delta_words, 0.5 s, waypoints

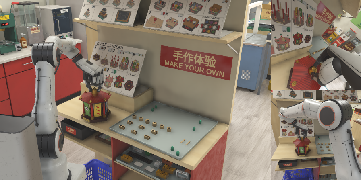R -237 652 1538, 1 100 -1, 99 -1 -15, 11, tips 20 44 176, 23 88 178, 9 64 89, -14 61 80, -31 59 73. Base. Camera 831, 0 39 92, 100 0 0

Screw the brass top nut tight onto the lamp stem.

R right 0 ccw 2 open 3t501497500i500501500m500500500r499500500l501499501 B500500500
